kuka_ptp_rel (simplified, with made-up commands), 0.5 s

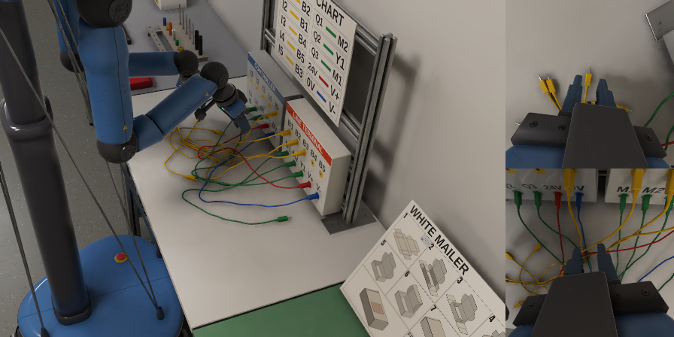R joints -22 -8 117 -4 -83 8, 456 -82 158, 43 10 -90, 23 -97 0, 26. L joints -20 -11 105 -24 -86 71, 408 188 74, 26 33 -91, 78 -63 0, 26. Torso joints 789. Base. Camera -98 -1372 1182, 32 69 -65, 92 -38 5

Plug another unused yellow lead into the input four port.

R: PTP_REL {A1 28.13, A2 -7.34, A3 9.32, A4 16.11, A5 -3.39, A6 -32.62}
L: PTP_REL {A1 0.05, A2 0.05, A3 -0.07, A4 0.01, A5 0.07, A6 -0.02}
